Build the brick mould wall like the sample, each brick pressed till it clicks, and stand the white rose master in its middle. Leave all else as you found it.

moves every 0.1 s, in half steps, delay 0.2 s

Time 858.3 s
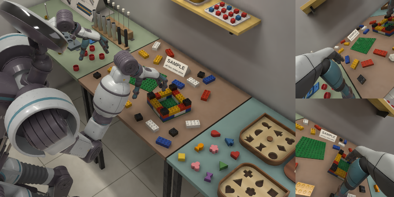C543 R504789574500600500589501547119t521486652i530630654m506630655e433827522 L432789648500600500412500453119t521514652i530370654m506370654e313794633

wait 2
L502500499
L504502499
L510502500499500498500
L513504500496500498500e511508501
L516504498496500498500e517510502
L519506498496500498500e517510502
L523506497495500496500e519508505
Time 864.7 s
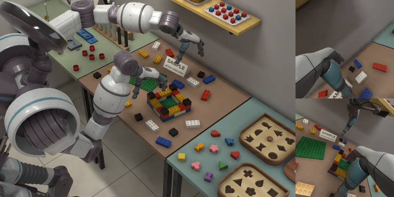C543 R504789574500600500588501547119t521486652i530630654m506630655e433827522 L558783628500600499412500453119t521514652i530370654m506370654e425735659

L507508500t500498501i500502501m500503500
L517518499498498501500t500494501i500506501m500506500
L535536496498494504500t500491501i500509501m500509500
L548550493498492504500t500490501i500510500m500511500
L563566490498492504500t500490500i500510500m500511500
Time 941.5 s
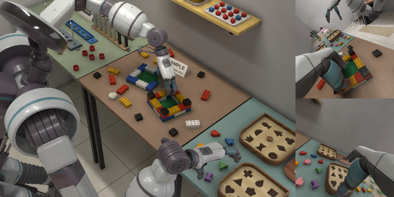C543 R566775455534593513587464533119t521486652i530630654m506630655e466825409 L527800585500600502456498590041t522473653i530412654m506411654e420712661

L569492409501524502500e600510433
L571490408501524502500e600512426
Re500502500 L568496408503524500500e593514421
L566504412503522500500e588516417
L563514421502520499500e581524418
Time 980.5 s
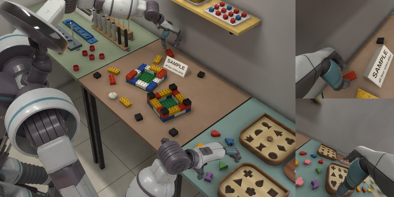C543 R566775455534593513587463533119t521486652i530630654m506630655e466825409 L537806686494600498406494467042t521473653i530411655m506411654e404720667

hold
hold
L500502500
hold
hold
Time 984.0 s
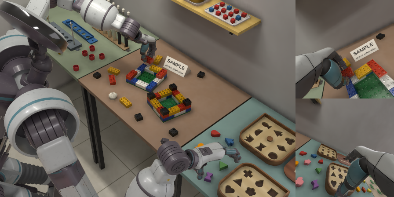C543 R566775455534593513587463533119t521486652i530630654m506630655e465825409 L503803653498600496440496420026t521464653i530418654m506418654e382714671

hold
hold
L500500500
hold
L503504498503498498500
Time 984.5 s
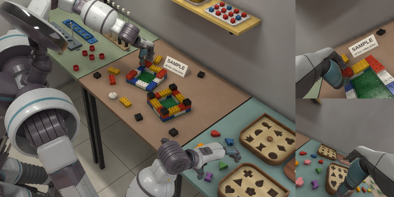C543 R566775455534593513587463533119t521486652i530630654m506630655e466825409 L501808652497600495441495419026t521464653i530418654m506418654e383715671

L505508494506498498500
L502508493506500498500
L499506496
L500506500500500500500
L502506503
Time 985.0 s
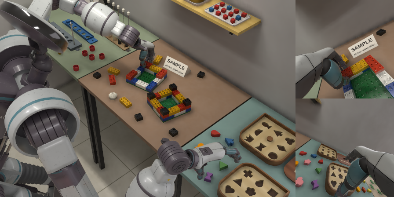C543 R566775455534593513587463533119t521486652i530630654m506630655e466825409 L502809651499600499442498419026t521464653i530418654m506418654e384716671

L501512502
L500522500
L498534501
L498542501
L498540501
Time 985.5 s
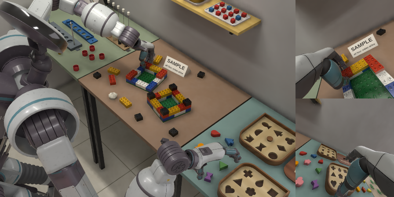C543 R566775455534593513587463533119t521486652i530630654m506630655e465825409 L502810651499600499442499419026t521465652i530419654m505419654e385717671

hold
hold
L498522501t503480495i500513496m501507498e504500499
L498508501t501493499i500504499m500502500e500492500
L498504501t499500500i500499500m499500500
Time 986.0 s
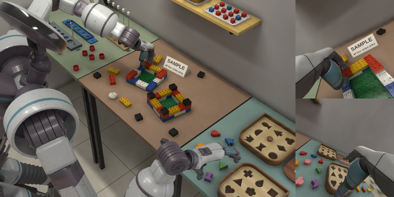C543 R565775454534593513587463533119t521486652i530630654m506630655e465825409 L502810651499600499442498418026t521465652i530419654m506419654e385717671

L499502498t499500500m500499500
L499498498t500500499i500499500m500499500
L500492500t500500499i500499500m500499500
L501478502502498499500t500501500i500499500m500499500
L504466502503498498500t501502501m500501500
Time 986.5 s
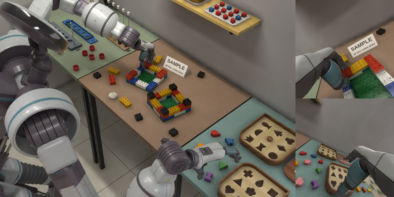C543 R566775455534593513587463533119t521486652i530630654m506630655e466825409 L502809651498600498442498419030t521467652i530417654m505417654e384716671

L504470502t501503501m501505500
L504482502m501509500
Lt500500501m500507500
L500500500t501489498i500506499m500500499
Lt500499500i500501500m500501500
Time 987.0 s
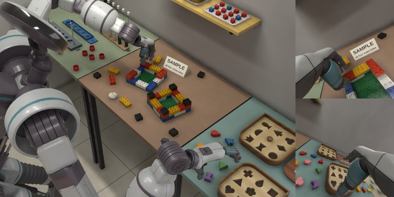C543 R566775455534593513587463533119t521486652i530630654m506630655e466825409 L503804652500600500443500418030t521470653i530416654m506424654e384715671

Lt500497500i500503500m500504500
Lt499498501i500504501m500503501
L500504500t500492500i500509500m500503500
L500510500t500495500i500504500
L500518500t500496500i500505500
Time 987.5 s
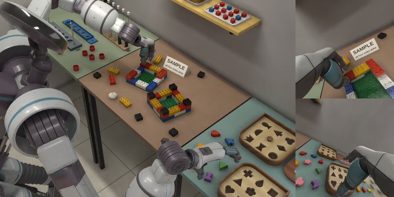C543 R566775455534593513587463533119t521486652i530630654m506630655e466825409 L503804652500600500443500418018t521463653i530423655m506426654e384715671

L501526502t500497500e507504500
L501530502t500495499i500504499m500502500e507506500
L500536500m500501500e506512501
L497540500503498498500t501494499i500503499m500502501e506516501
L496540498511498491500t502494499m500502501e501516502
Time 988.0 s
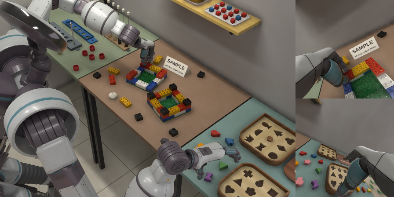C543 R565775454534593513587463533119t521486652i530630654m506630655e465825409 L503807652500600500443500418011t520460653i530427654m506428653e385716671

L496540498512500493500
L497540500
hold
hold
L500522503
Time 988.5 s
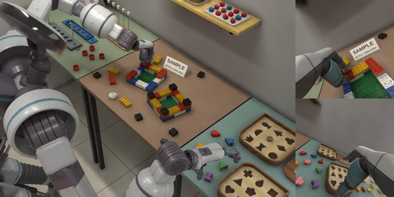C543 R565775454534593513587463533119t521486652i530630654m506630655e466825409 L503806651505600507443509418011t519458652i530428654m506427654e385716671

L500506503t502497500i500501500m500501500
L501492502t502500500i500498500m500498500
L498480501497500500500t502501500i500496500m500496500
L491472502t501502500
L479470506498498501500e476488501
L449476516497494502500t500505500i500496500m500496500e448488502
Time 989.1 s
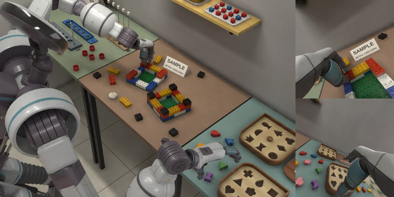C543 R566775455534593513587463533119t521486652i530630654m506630655e466825409 L503805651504600506443507418012t521458653i530426654m506426654e383716671

L421482525495492504500t500508500i500493500m500493500e417496503
L404488529492490503500t500510500i500490500m500490500
L406484529492490503500t500510500i500490500m500490500
L429492522495494504500m500494500
L457496513498496504500
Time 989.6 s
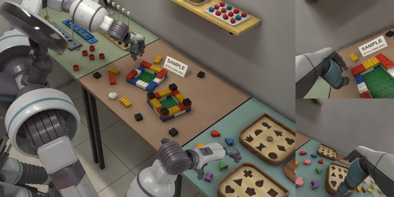C543 R566775455534593513587463533119t521486652i530630654m506630655e466825409 L485798657502600502448503414032t521468653i530416654m506416655e361716672

L482500506
hold
hold
hold
B499500500
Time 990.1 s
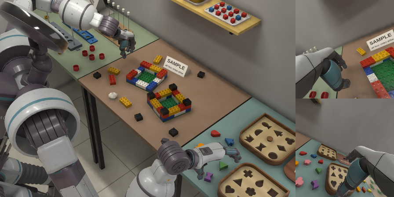C543 R566775455534593513587463533119t521486652i530630654m506630655e466825409 L477797659500600501451501413041t521473653i530411654m506412655e354718671

B490500500
B475500500
B461500500
L488490494 B454500500
B456500500
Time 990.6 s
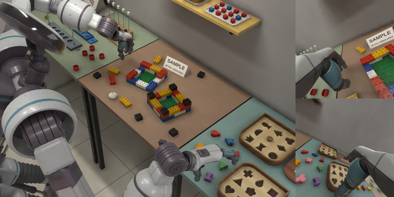C543 R559776451534593513587464533119t521486652i530630654m506630655e458825405 L470798656499600500451500413041t521473653i530411654m506412655e347718667

B468500500
B485500500
L511510504498500501500
hold
L504502502
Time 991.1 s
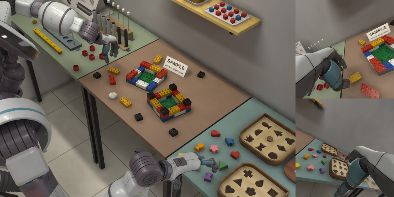C543 R545775444535593513587463533119t521486652i530630654m506630655e445825399 L456797648500600501451501413041t521473653i530411654m506412655e334718660

hold
hold
hold
hold
L503512500
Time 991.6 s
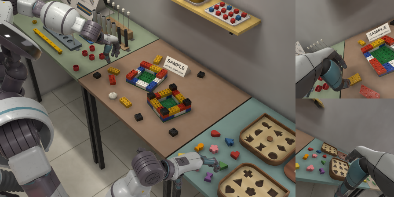C543 R546775444534593513587463533119t521486652i530630654m506630655e446825399 L456797649500600500451500413041t521473653i530411654m506412655e334718661

L503524498
L505544494500502500500
L507558492
L505552496
L503536498
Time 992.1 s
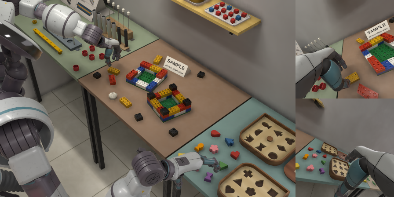C543 R546775444534593513587463533119t521486652i530630654m506630655e446825399 L458805648500600500450500414041t521473653i530411654m506412655e337720661

L502516499
hold
hold
L499510498e503498500
L499522498e506500501
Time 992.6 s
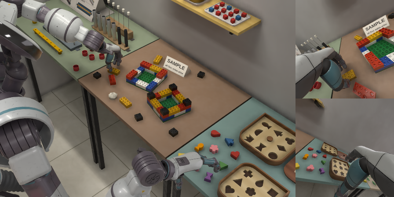C543 R546775444534593513587463533119t521486652i530630654m506630655e446825399 L458810647500600500450500413041t521473653i530411654m506412655e339721661

L500528500e508502501
L500528500t500498500i500501500m500502500
L500522500t500495500i500504500m500506500
L500514500500502500500t500492500i500508500m500509500
L500506500t500490501i500510501m500511500
